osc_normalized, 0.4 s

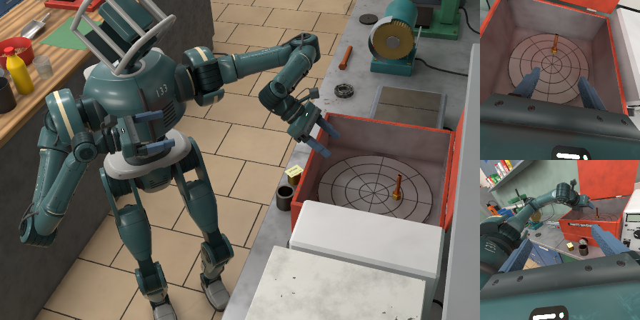R 283 13 362, 8 99 -8, 99 -8 -7, 110. L 461 417 263, 60 52 -61, 65 -76 0, 71. Camera 1398 -199 1254, -69 26 -68, 42 90 -8

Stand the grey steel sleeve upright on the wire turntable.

[0.000, 0.000, 0.000, 0.000, 0.000, 0.000, -1.00, -0.309, -0.437, -0.193, -0.054, 0.039, 0.214, -0.53]
